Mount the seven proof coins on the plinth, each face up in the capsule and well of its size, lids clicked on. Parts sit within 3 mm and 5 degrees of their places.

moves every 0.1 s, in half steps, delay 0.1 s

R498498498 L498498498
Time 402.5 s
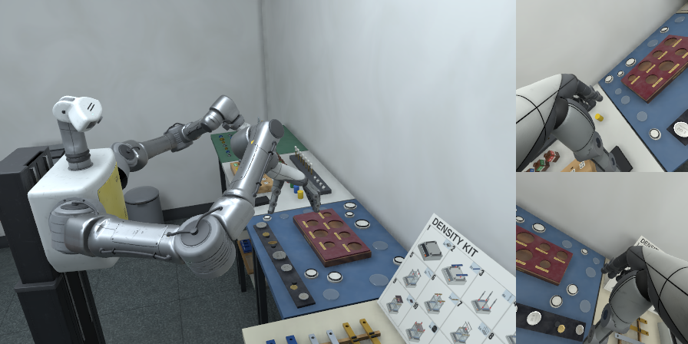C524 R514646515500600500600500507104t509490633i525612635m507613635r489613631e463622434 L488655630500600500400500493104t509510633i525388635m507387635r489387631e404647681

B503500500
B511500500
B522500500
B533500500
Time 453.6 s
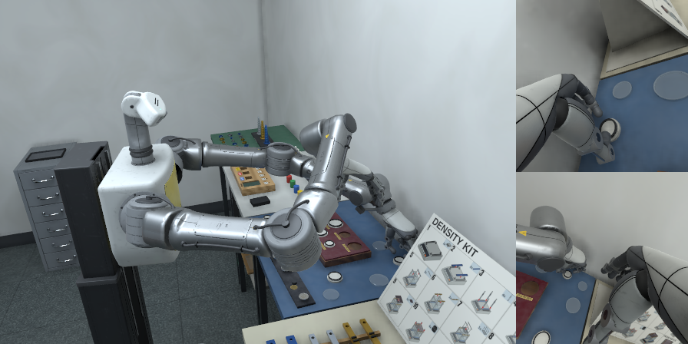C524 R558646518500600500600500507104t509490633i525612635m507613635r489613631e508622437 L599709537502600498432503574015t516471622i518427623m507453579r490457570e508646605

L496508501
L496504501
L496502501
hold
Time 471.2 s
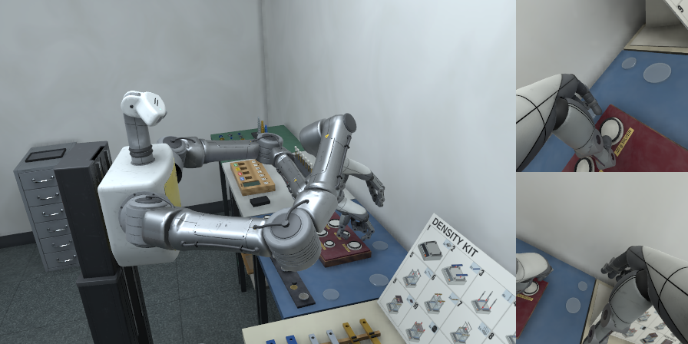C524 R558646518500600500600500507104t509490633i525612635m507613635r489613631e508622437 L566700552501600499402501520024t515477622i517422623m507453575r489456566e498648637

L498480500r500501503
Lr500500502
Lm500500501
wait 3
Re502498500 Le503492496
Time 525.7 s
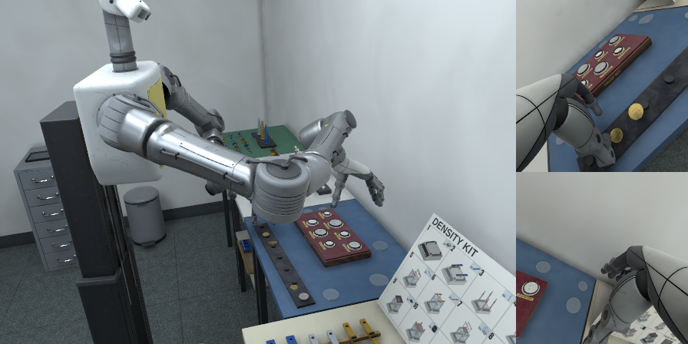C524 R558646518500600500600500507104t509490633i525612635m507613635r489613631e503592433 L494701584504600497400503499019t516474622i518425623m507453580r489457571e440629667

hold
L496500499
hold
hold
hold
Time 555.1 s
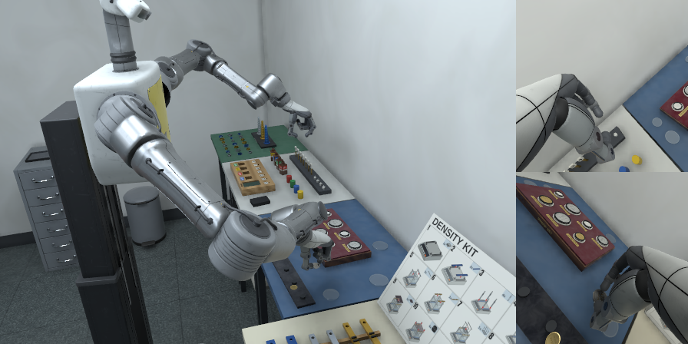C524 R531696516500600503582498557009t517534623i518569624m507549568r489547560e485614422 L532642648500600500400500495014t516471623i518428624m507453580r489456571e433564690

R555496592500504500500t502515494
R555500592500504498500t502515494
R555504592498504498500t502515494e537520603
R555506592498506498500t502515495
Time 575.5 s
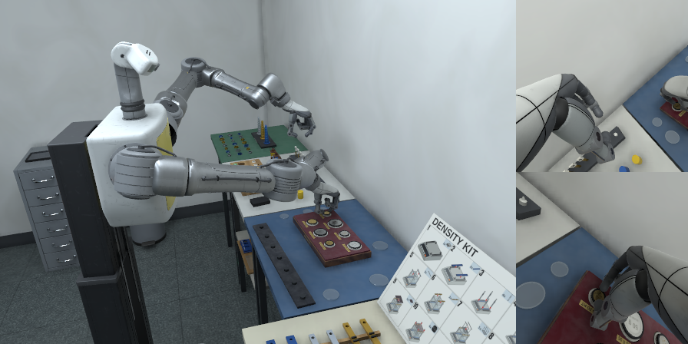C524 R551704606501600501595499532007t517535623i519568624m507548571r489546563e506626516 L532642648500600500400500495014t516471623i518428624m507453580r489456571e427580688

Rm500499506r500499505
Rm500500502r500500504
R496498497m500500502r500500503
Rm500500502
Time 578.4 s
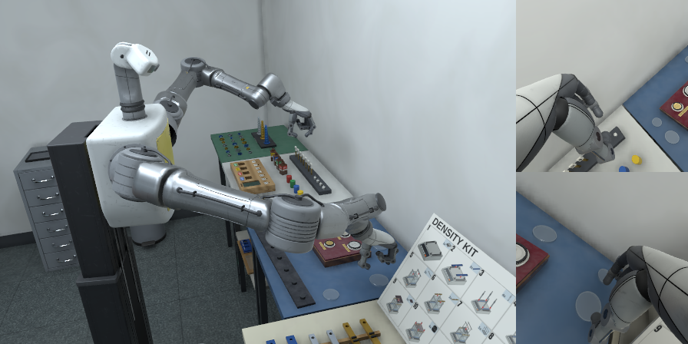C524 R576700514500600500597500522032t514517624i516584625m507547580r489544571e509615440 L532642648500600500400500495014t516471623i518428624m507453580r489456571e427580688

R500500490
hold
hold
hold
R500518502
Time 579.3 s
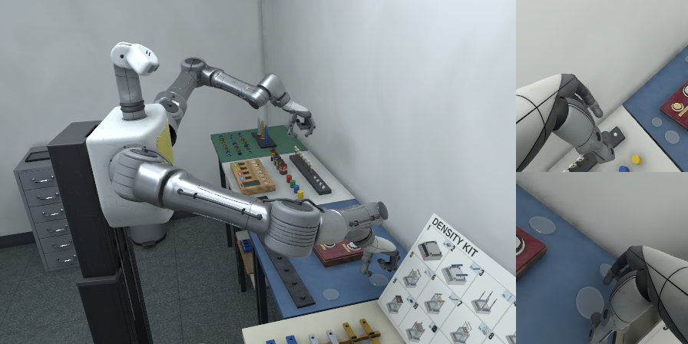C524 R577707514500600500598500522032t514517624i516584625m507547580r489544571e508619442 L532642648500600500400500495014t516471623i518428624m507453580r489456571e427580688

R496520499
R496512497
R498506498
hold
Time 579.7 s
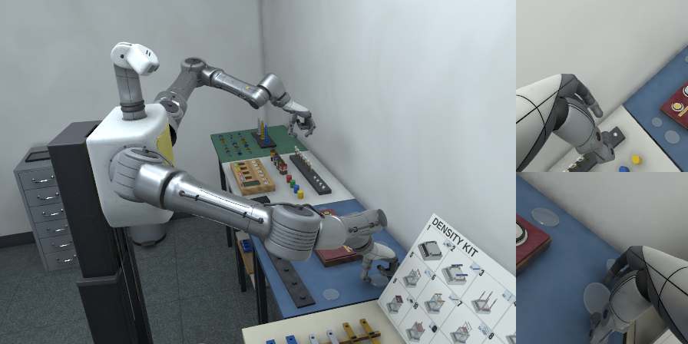C524 R577712514500600500598500522032t514517624i516584625m507547580r489544571e508622443 L532642648500600500400500495014t516471623i518428624m507453580r489456571e427580688

hold
hold
R496498499t501504499i500497499
Rt501505499i500496499
hold
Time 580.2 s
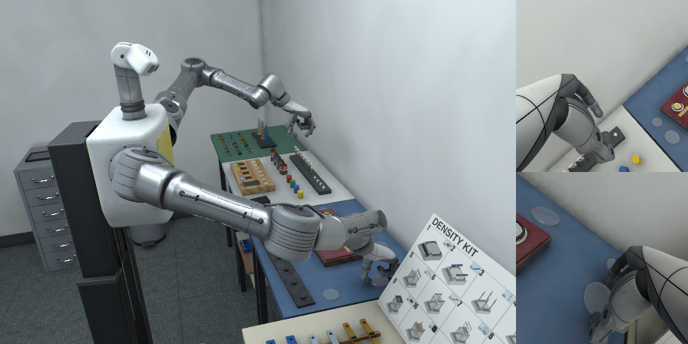C524 R577712514500600500598500522030t514519623i516582624m507547580r489544571e508622443 L532642648500600500400500495014t516471623i518428624m507453580r489456571e427580688

Rt499500500i500499500
R498500500t500503500i501497499m500500498r500500499
Rt500504500i501495499m500500496r500500497
Rt500507498i501493498
Rt501508498i501492498m500500497r500500497
Rt501508498m500500497r500500497
Rt501508498m500500497r500500497
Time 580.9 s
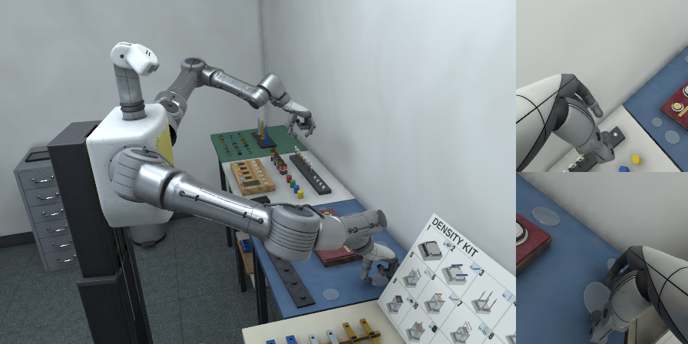C524 R577712515500600500598500522028t515520623i517581624m507547576r489544568e508622444 L532642648500600500400500495014t516471623i518428624m507453580r489456571e427580688

Rt501509498m500500497r500500497
Rt501508498m500500497r500501497
R498498498
R498496498t501508498m500500497r500501497
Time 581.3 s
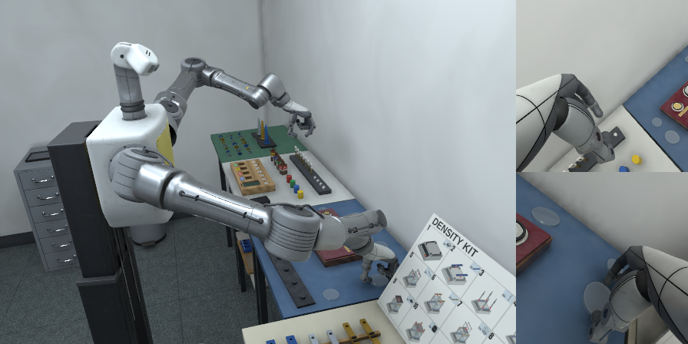C524 R577712515501600500598499522028t515520623i517581624m507547572r489544564e508622443 L532642648500600500400500495014t516471623i518428624m507453580r489456571e427580688

hold
R498494498
R498492498t501508499m500501498r500501499
R496490499
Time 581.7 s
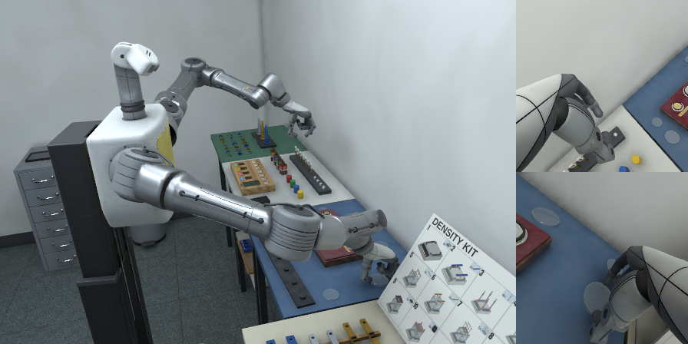C524 R577712514500600500598500522028t515520622i517581624m507547569r489545561e508622443 L532642648500600500400500495014t516471623i518428624m507453580r489456571e427580688

R496488499
R498482498
R498476498
R495468505
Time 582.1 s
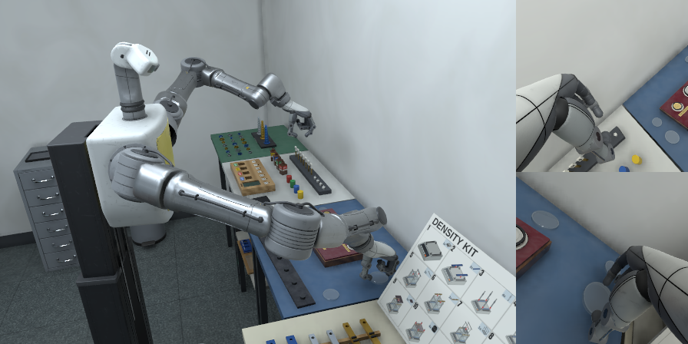C524 R577710515501600500598499522029t515520623i517581624m507548568r489546560e508621443 L532642648500600500400500495014t516471623i518428624m507453580r489456571e427580688

R493458515
R489452535
R481450557500498500500
R474458582500496500500
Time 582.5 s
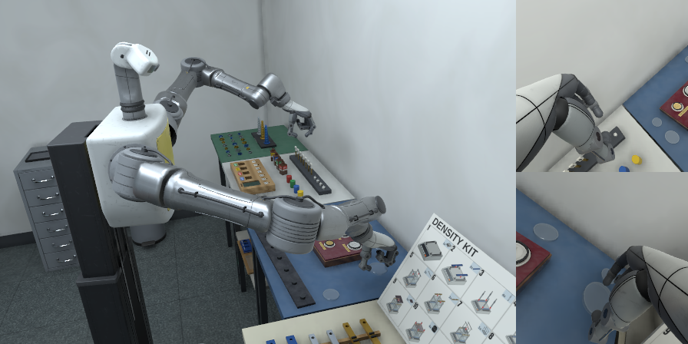C524 R576702518501600500598499522029t515520623i517581624m507548568r489546560e509616443 L532642648500600500400500495014t516471623i518428624m507453580r489456571e427580688

R470468600500494500500
R468480608
R466490610502496500500
R466496610502494500500
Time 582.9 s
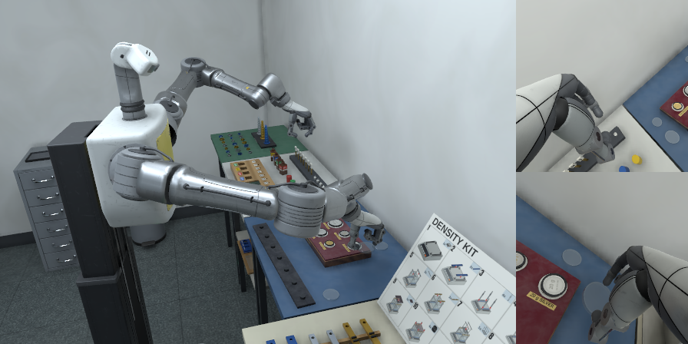C524 R571696537501600500597499525029t515520623i517581624m507548568r489546560e514614455 L532642648500600500400500495014t516471623i518428624m507453580r489456571e427580688

R467500608502494500500
R466502610
R466506610500496500500
R467508606500494500500e496524593
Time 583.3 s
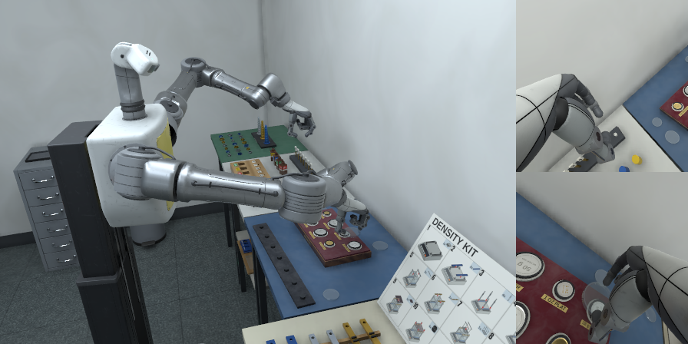C524 R564696560500600501596500528029t515520623i517581624m507548568r489546560e516616472 L532642648500600500400500495014t516471623i518428624m507453580r489456571e427580688

R468510598
R474508579502496498500
R483504556
R490502531
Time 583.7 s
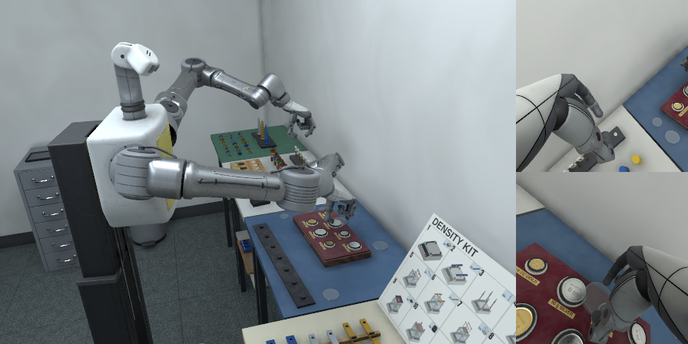C524 R558698581499600501595500531029t515520623i517581624m507548568r489546560e515620490 L532642648500600500400500495014t516471623i518428624m507453580r489456571e427580688

R493500517
hold
R496498501
hold
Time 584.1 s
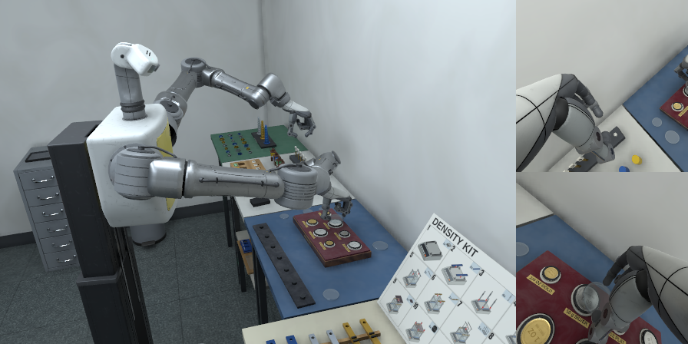C524 R557699586500600501595500531029t515520623i517581624m507548568r489546560e514621495 L532642648500600500400500495014t516471623i518428624m507453580r489456571e427580688

hold
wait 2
R501500504497500505500
R502502511494500509500
R501504515494500511500
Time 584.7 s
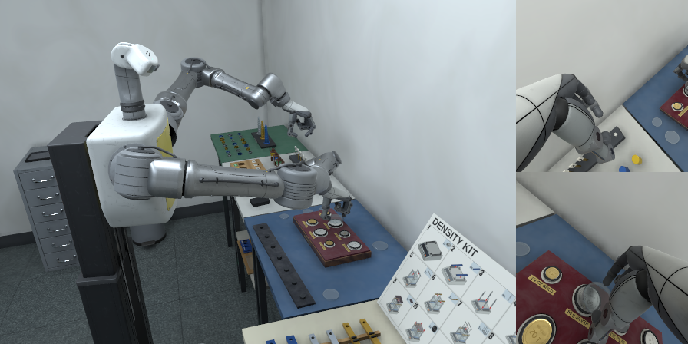C524 R557699586498600500595502532029t515520623i517581624m507548568r489546560e514621496 L532642648500600500400500495014t516471623i518428624m507453580r489456571e427580688

R500508510494500509500
R499510506
R498510500500500502500
R496508497
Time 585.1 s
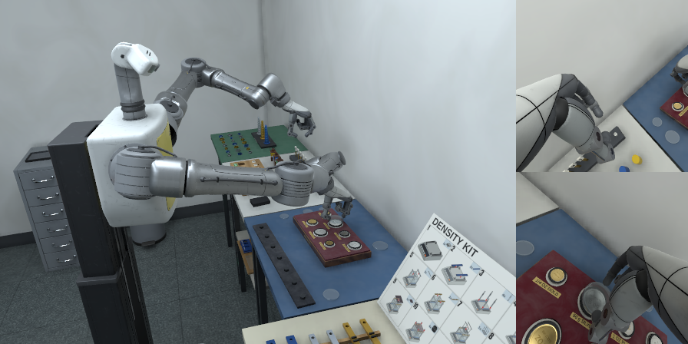C524 R557701589492600497595509531029t515520623i517581624m507548568r489546560e512622501 L532642648500600500400500495014t516471623i518428624m507453580r489456571e427580688

R497506495500500500500
R496502497
R495500497
R495500497501500496500
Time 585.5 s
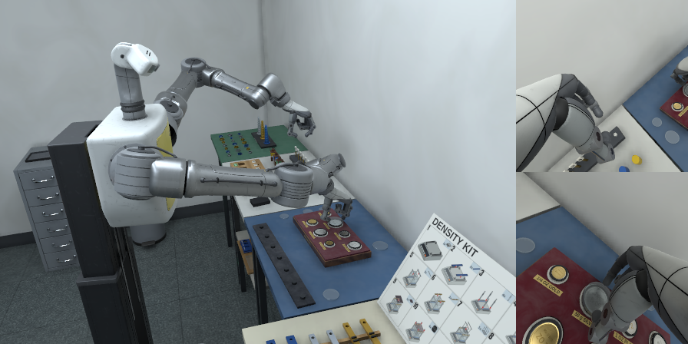C524 R557703589492600497595509531029t515520623i517581624m507548568r489546560e512623502 L532642648500600500400500495014t516471623i518428624m507453580r489456571e427580688

R495500495501500494500
R495502497504500491500
R496504497504500489500
R496504497504500491500
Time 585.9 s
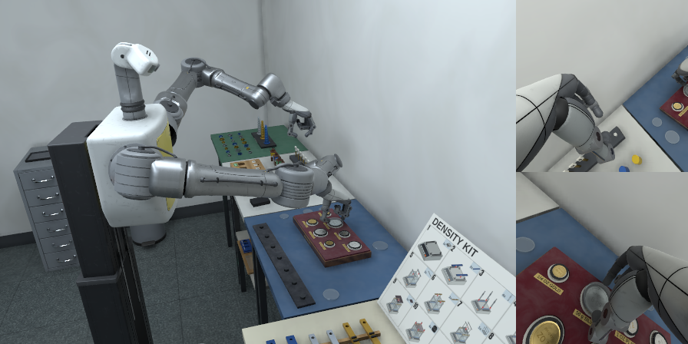C524 R556703588497600498595504531029t515520623i517581624m507548568r489546560e512623500 L532642648500600500400500495014t516471623i518428624m507453580r489456571e427580688

R498502498501500494500
hold
hold
R498504498
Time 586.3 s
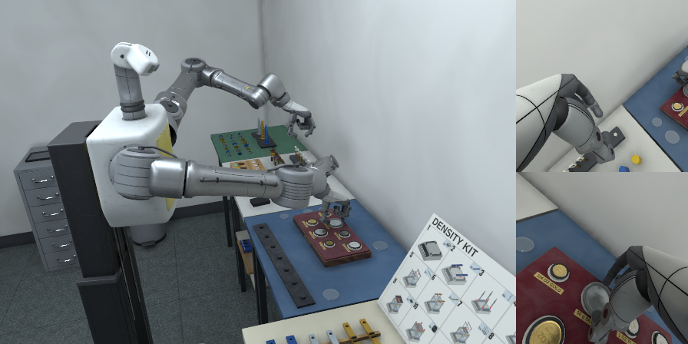C524 R557704588500600499595500531029t515520623i517581624m507548568r489546560e512623500 L532642648500600500400500495014t516471623i518428624m507453580r489456571e427580688

R498510498
R496516497
R496522497
R496526497
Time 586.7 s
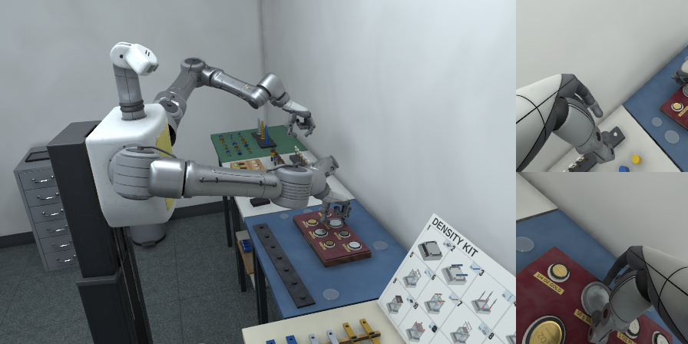C524 R557704588501600499595499531029t515519622i517581623m507548568r489546560e512623500 L532641648500600500400500495014t516471623i518428624m507453580r489456571e427580688

R496528497
R496528497
hold
R496520497
R496512497
